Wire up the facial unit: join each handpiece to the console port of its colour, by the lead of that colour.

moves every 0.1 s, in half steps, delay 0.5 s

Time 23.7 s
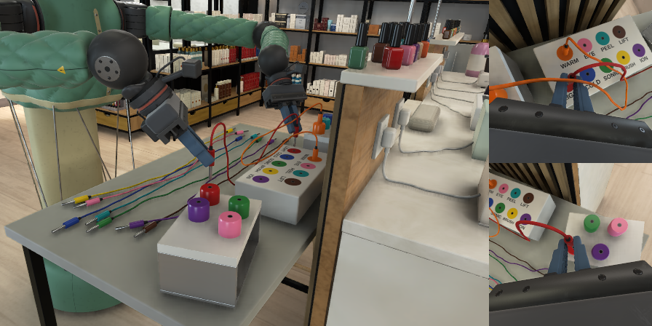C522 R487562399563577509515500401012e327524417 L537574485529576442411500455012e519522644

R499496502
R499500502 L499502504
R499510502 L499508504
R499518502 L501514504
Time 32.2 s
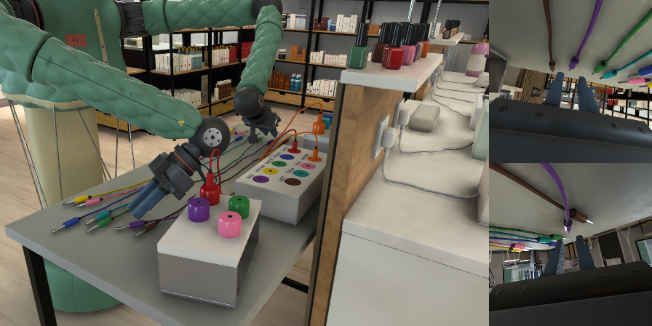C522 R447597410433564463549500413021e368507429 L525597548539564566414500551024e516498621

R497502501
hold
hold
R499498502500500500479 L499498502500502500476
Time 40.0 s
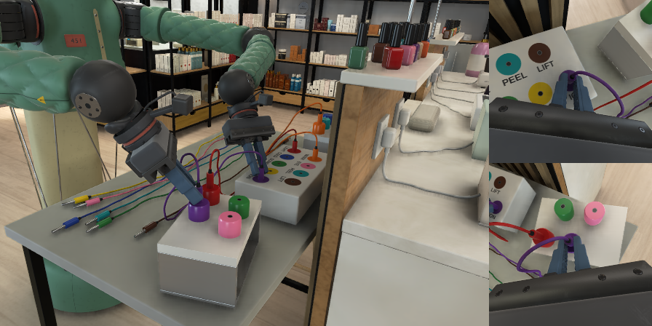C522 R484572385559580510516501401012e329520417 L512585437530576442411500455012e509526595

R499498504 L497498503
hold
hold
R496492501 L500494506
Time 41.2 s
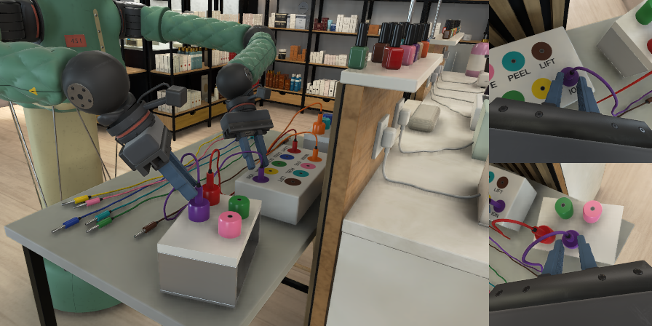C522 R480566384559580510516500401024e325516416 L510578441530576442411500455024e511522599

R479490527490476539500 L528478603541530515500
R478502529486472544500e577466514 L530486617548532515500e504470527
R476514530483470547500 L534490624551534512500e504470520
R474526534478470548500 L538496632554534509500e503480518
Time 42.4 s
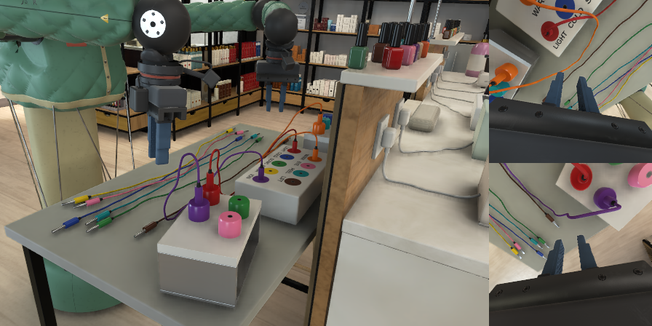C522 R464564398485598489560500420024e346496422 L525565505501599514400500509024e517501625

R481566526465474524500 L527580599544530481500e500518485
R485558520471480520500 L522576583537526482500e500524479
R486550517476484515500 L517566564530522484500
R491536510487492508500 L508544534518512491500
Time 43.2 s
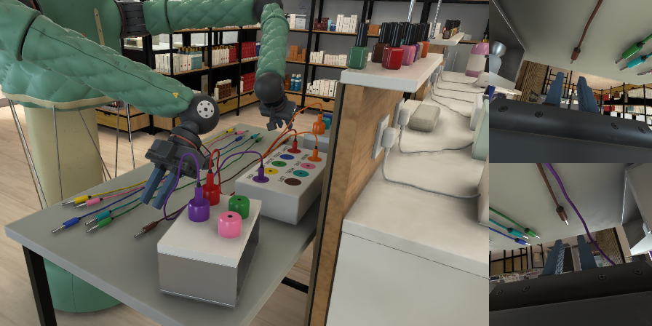C522 R456593409462566435587500450024e364498428 L538593551538566564414500551024e517498629

hold
hold
hold
R496498499 L496498499
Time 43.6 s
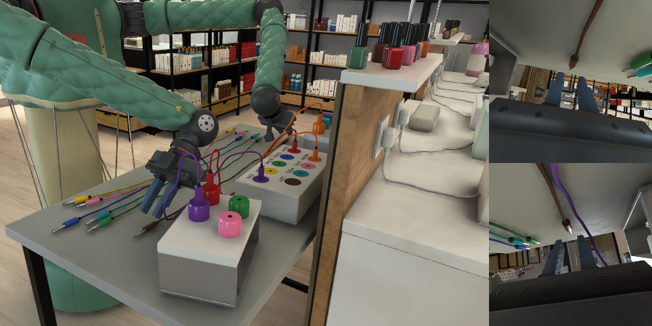C522 R456596409462564433587500451024e365500429 L539596552540564565415499553024e518500628

hold
hold
L498496499
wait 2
R498508499 L499508502498496499500
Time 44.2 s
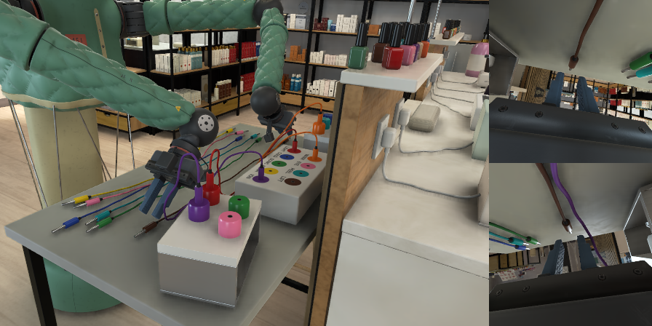C522 R456596409462564433587500451024e365500428 L538597552540564565415499553024e518500628

R497520497 L499520502498492499500
R498526499 L499526502
R497524501 L500522500
R497518501 L497516501
R497510501 L497510501
L497504501
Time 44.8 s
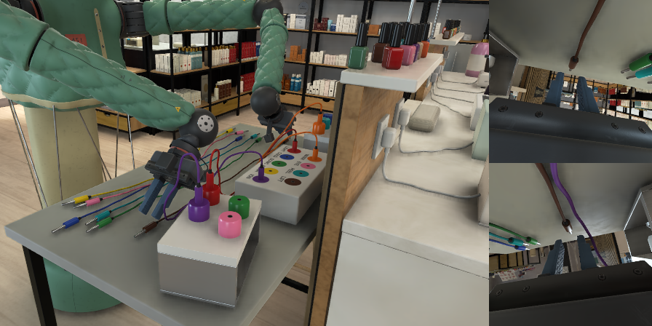C522 R455598409462564433587500451024e365502428 L539598552539565566414500551024e518502627

hold
hold
R497498501500500500476 L497498501500500500477
hold
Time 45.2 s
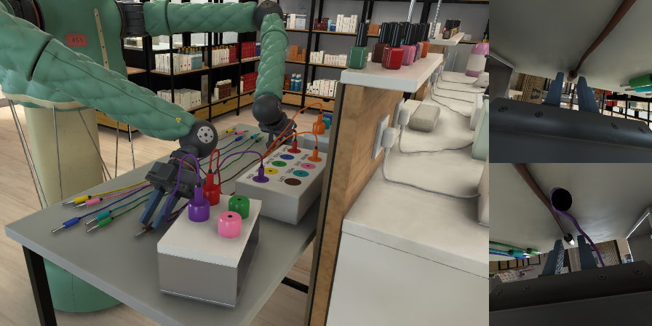C522 R455603408462564433587500451024e366505429 L539603552538565566413500550024e518504626

hold
hold
hold
hold
hold
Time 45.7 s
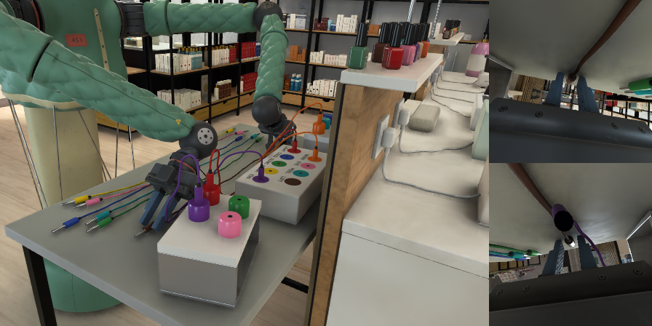C522 R455604408462564433587500451023e366505429 L539604552538564566413500550023e518505626

hold
R500492500 L500492500
R500480500 L500480500
R506464502504500493500 L503464497489500496500e500488506
R517446505509498480500 L507450490469498492500e502478532
R532434510514498464500e472480489 L517438480453496489500e503478556
R547424511517500453500e464482486 L524428472444496484500e502482566
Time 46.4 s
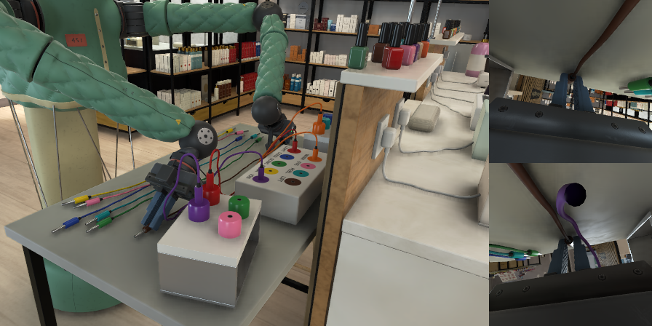C522 R455603409462564433587500451012e366505429 L539604552538564566413500550012e518505626

R560420515519500447500e464492486 L531422464441494481500e501484563
R572416517520502443500e470500488 L539416456442494479500e499488556
R583418522523506442500e482506492 L543412451442492479500e497492547
R588422526525508443500e495514496 L544412449443490482500e498498539
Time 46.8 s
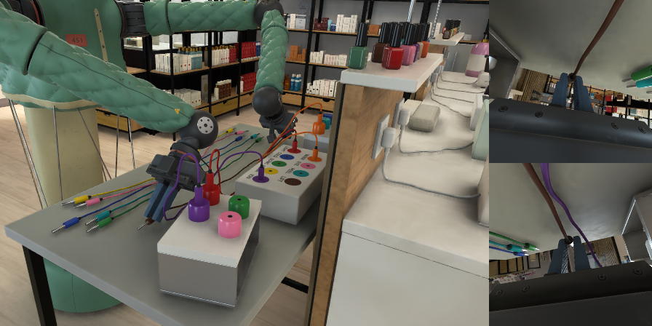C522 R459595409470570436587493451012e360499426 L541596550540572556413511548012e518498636

R597426531528510446500e508520501 L546410448442488485500e498502531
R602430537534512448500e523528505 L547410444440486489500e500508525
R602438541539512451500e536536507 L547416444440484498500e501516517
R604448544545514458500e546544513 L546422443441482506500e502518507
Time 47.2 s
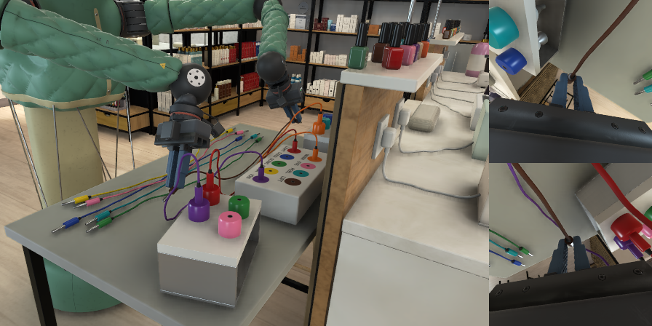C522 R473578413500585448578467447012e351496423 L548578541550584523415542532012e518494651

R600462542551512466500e556550516 L542434448445482516500e503522499
R593474543555508472500e561560520 L539442450446482525500e504526495
R584484540554504477500e565566525 L534456452449484534500e506534489
R576498537554502482500e567574528 L531468455452486539500e505536485
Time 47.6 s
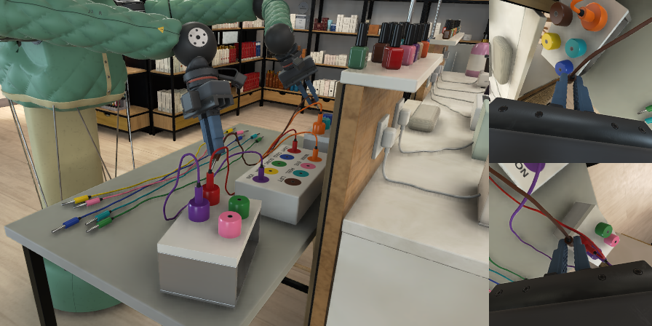C522 R495562420532589466557454432012e352499423 L559559529557582492418557501012e517494660

R561514532547500486500 L524488466457490535500
R548528526539498489500 L517504472461492530500
R530540518526498491500 L510528482472496521500
R512558510 L502552492
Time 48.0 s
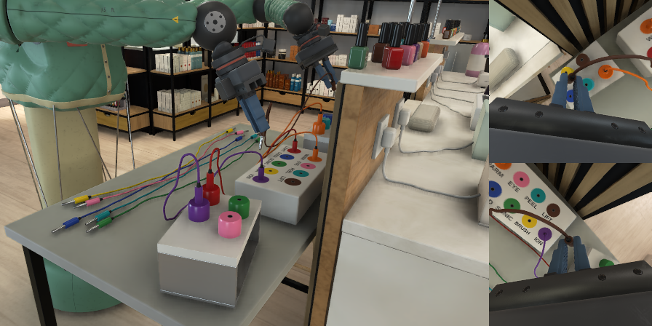C522 R516554429551586497541473413012e362509426 L568546517548581465413537468012e517498662

R497562501e520542515 L494560498497500501500
R494556498e520536515 L494556500
R494542498e520532515 L496542499
R496528501e525526514 L496528499
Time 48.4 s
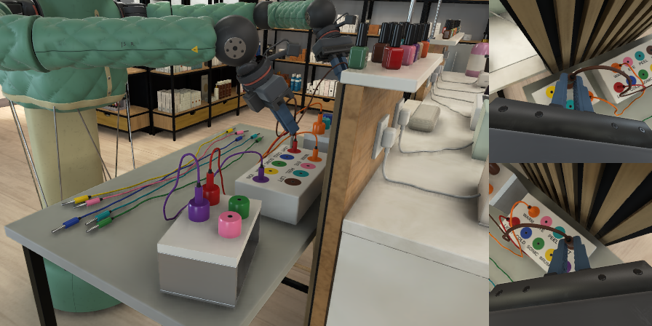C522 R530560436559577526540500409012e370522430 L574547510530576442411501455012e518506663

R497510501 L496510499
R497502501
hold
hold
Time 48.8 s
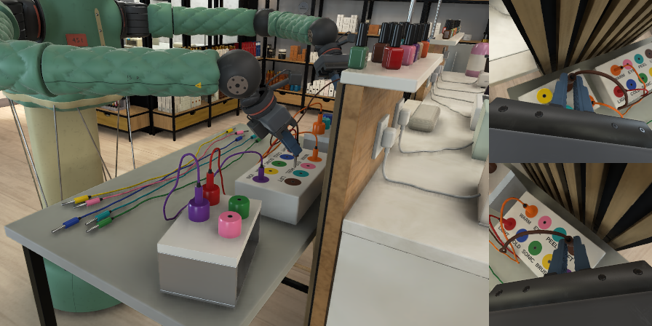C522 R530572436559576526540500409012e370529431 L574558510529576442411500455012e518511663

hold
hold
hold
hold
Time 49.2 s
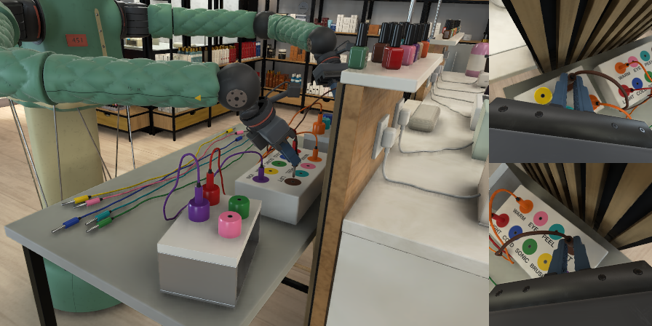C522 R530575436559576526540500409012e370529431 L574561510529576442411500455012e518512663

R496500501 L496502499
R496506501 L496508499
R497514501 L496514501
R498518499 L496518501
R498522499 L496522501
R496526501 L496526499
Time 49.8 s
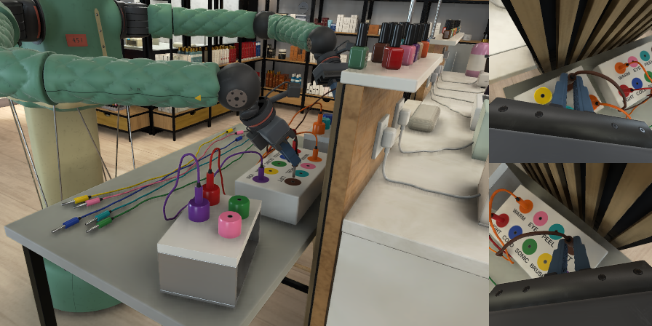C522 R530575436559576526540500409012e370530431 L574562510529576442411500455012e518512663

R496528501 L498528499
R497528501 L496526499e502514480
R497526501e524518516 L496526501
R497526501 L498528499e503518478
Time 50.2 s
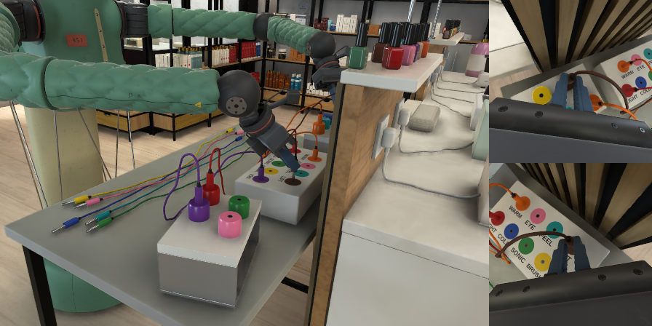C522 R530580436559576526540500409012e370532432 L574566510529576442411500455012e518515663

R497516501e522510516 L498520499
Le502518482
Re520512515
Le501516484
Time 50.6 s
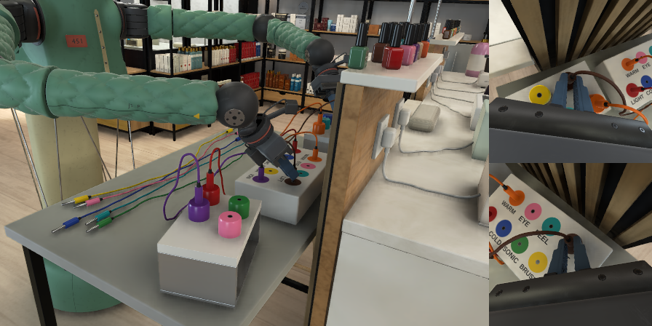C522 R530585436560576526540499408012e370536432 L574571510530575441411500455012e518516663

hold
hold
R497506501 L497504501
R497496501 L497496501
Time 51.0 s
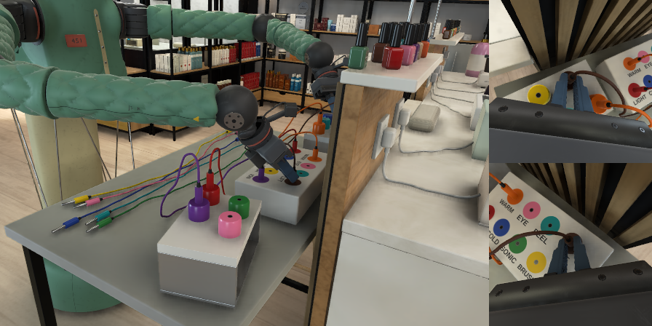C522 R530585436560575526540500408012e370536432 L574571510530574440411500455012e518516662

R497494501 L496494501
L496492501
hold
hold
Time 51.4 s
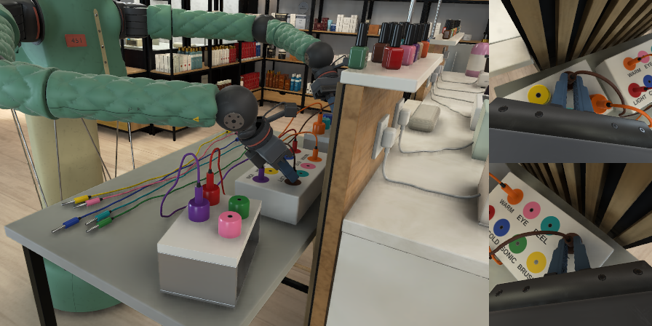C522 R530585436560576526540500408012e371536432 L574571510530575441411500455012e518517662

hold
hold
R496490501 L495492503
hold
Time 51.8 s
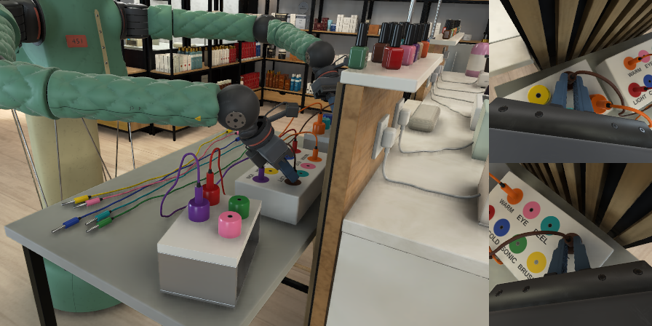C522 R530585436559576526540500409012e370535432 L574571510529576442411500455012e518516662

hold
hold
R495494503500500500510 L496496501500500500512
R495496503500500500509e523506514 L496500501
Re521506513
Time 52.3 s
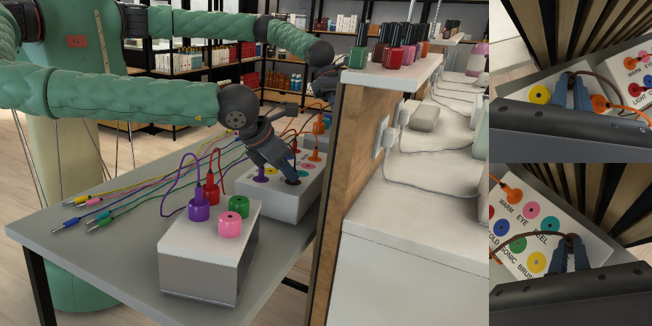C522 R530585436559577526540500408012e370535432 L574571510530576442411500455012e518516663

R496496501 L497498501
R492494498 L494494504
R489486494 L493486508
R480466491 L488466517
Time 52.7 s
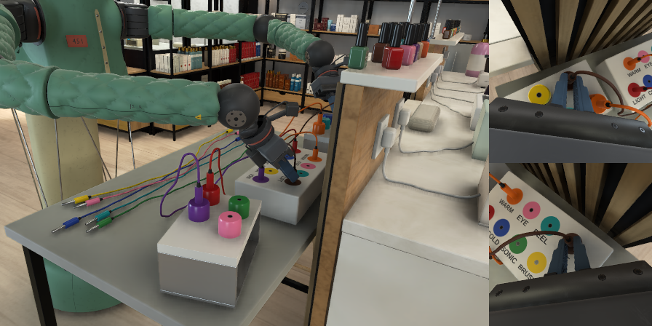C522 R530585436559577525540500408012e370534432 L574571510530575441411500455024e518516663

R470446488 L483444526
R466430487e488476492 L482428530
R466428489500498500500e492472493 L481428527502502501500
R455430483497494510500 L474440527511508506500
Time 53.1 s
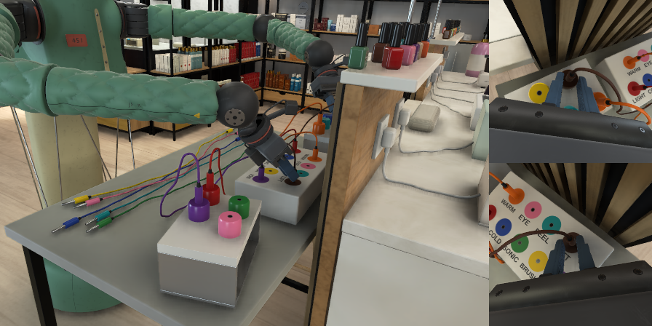C522 R529583436559577526540500408021e369533431 L573570511529576441411500455024e518515664

R442444484491490520500 L465460531522514511500
R429460479486488529500 L457476530533520515500
R414474479482484536500 L447490533541524515500e506470456
R404488478476482541500e504450501 L438504535546528515500e503482465
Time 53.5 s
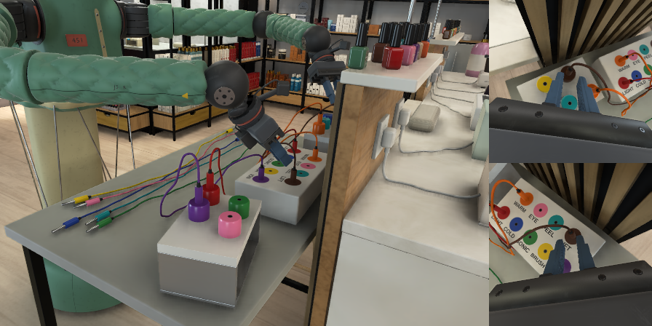C522 R523570433559577526541500409021e363527427 L570557517529576442410500456024e517510671

R395500475473480544500e504448501 L435514540551530512500e508482444
R390510475471478545500e503458503 L431528539555530511500e509480432
R385524473466478546500e499468502 L428538540556530508500e508482429
R381534472462478547500e494474500 L426552541558532504500e506490428
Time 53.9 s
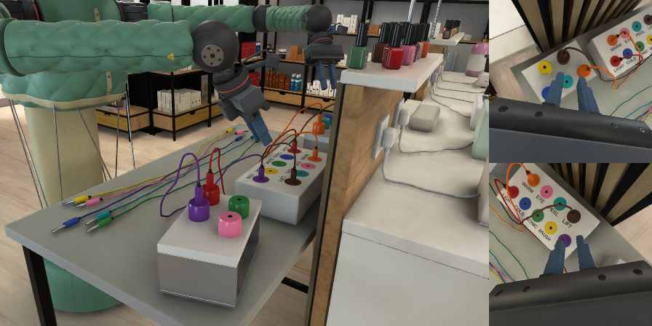C522 R508561429540589522549500413021e358516425 L561552524514589457405500469024e517504669

R377540471460478546500e492478499 L426556541556532501500e506496428
R381546472461478544500e492486499 L428562542556530497500e505502424
R381550472459478542500e490490497 L426568541556530495500e503504419
R386556474458478539500e490498497 L430572541556532491500e501504412
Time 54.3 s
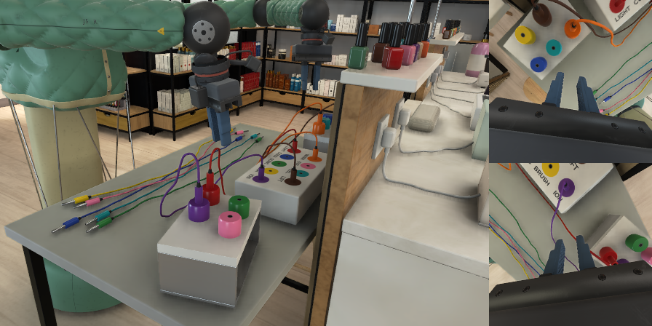C522 R485564423506600504562500422021e354505423 L547557533501600493400500491024e518499661

R394558477459478535500e494504498 L436570536554532488500e496484400
R404562480461482531500e501510498 L441568534550528487500e493486399
R418558482464484526500e506514500 L448564530544526487500e493502405
R435552487470486522500e512518502 L456560526536522486500e489496404
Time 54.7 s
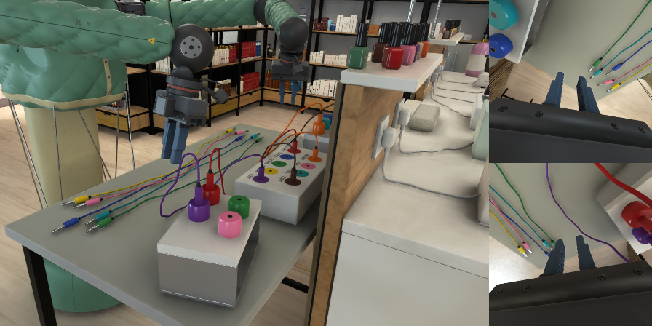C522 R459574417476593473574500433021e347499421 L532571542505594533401500515024e518497649

R452544491476490515500e516520503 L469548519526516490500e487492416
R472534497487494508500 L482534511514510494500e491506443
R491520501 L494522506
hold
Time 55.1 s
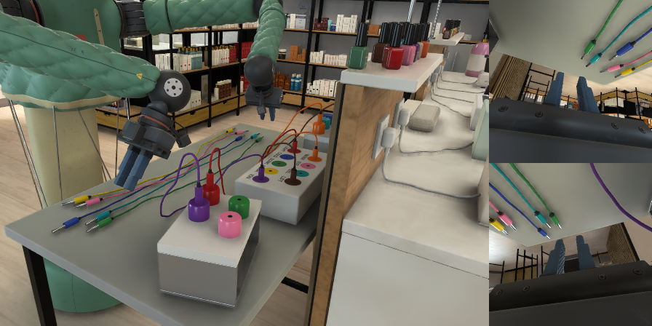C522 R438587412462574444583500445021e343499420 L519587549525574562407500537024e517494631

hold
R499496502
hold
R499498502
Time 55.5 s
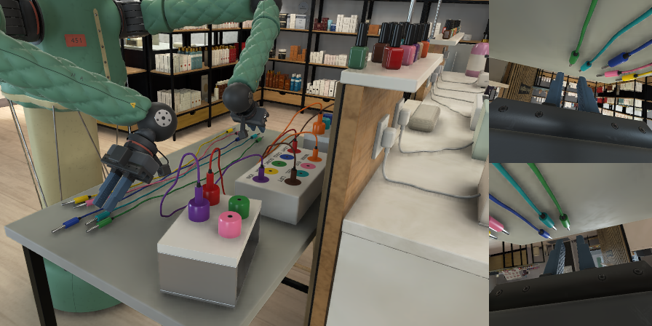C522 R432595410461564434586500449021e343502420 L515595552534564569410500544024e515493621

hold
R501498503 L499500502
R501498503 L501502503
R501498504 L501502503
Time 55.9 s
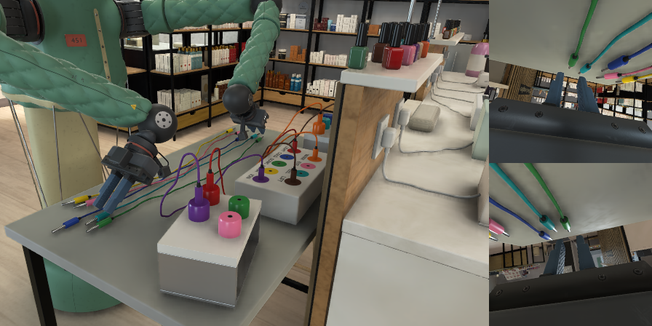C522 R432596410460564434586500449021e343502420 L515596552533564569410500544024e516493621

hold
hold
hold
R499510502 L499508502501500498500
R500522500498502499500 L499520502
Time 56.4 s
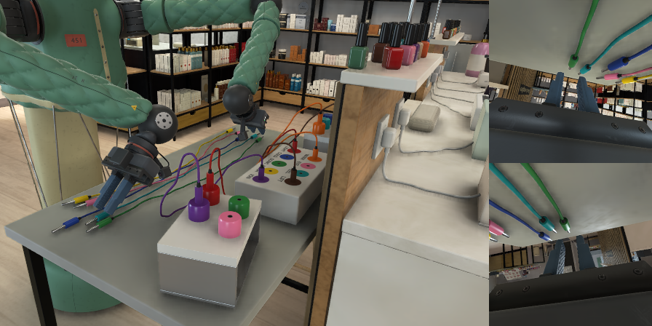C522 R432596410460564434586501449021e344502420 L515596552533564569410499544024e516494621

R500526500 L499526502
R499524502 L499524502
R497518503 L499518502
R497510501 L499510502
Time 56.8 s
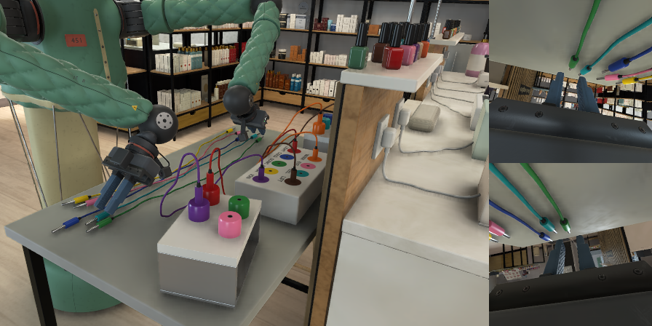C522 R432598411460564434586500449021e344503420 L515598552534564569410500544024e516494620

R497502501 L499504502
hold
hold
R499498502500500500480 L499498502500502500476
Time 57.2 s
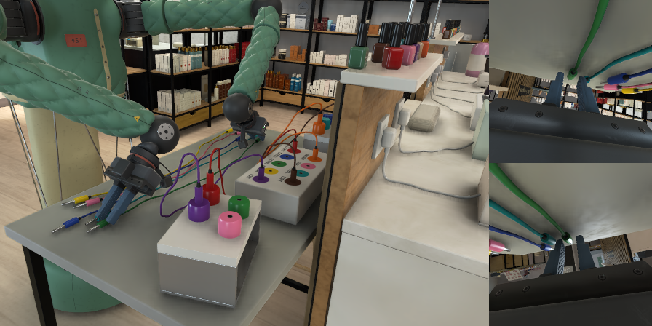C522 R432603411460564434585500448021e345506420 L515603552534564569410500544024e516498619

hold
hold
hold
hold
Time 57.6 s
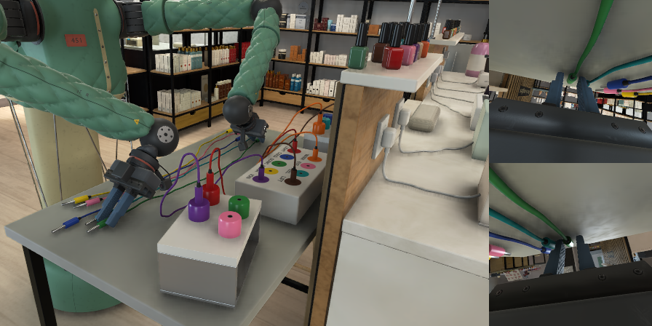C522 R432603410460564434585500448021e346507420 L515604552534564569410500544024e516498618

hold
hold
hold
R499496502 L499496502
